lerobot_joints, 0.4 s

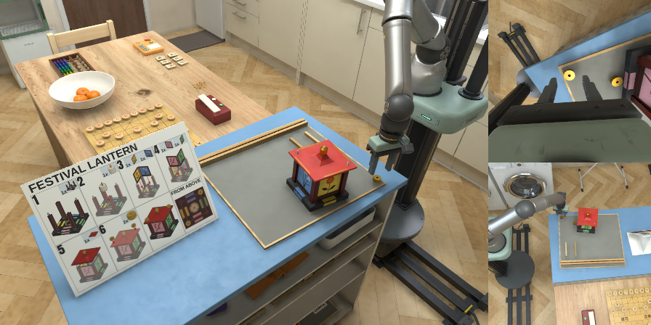R joints 5 45 40 102 -39 46 -19, 522 213 64, 1 1 -100, 95 -30 1, 50. Torso joints 575. Base. Camera 1401 706 858, -44 -62 -65, -82 58 1
{"j1.pos": 5.2, "j2.pos": 45.4, "j3.pos": 39.6, "j4.pos": 101.9, "j5.pos": -38.6, "j6.pos": 46.4, "j7.pos": -19.1, "grip.pos": 45, "t1.pos": 575.0, "forward.pos": 0.0, "left.pos": 0.0, "turn_left.pos": 0.0}

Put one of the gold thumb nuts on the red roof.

{"j1.pos": 4.7, "j2.pos": 46.4, "j3.pos": 39.1, "j4.pos": 101.7, "j5.pos": -39.3, "j6.pos": 46.1, "j7.pos": -19.7, "grip.pos": 45, "t1.pos": 575.0, "forward.pos": 0.0, "left.pos": 0.0, "turn_left.pos": 0.0}
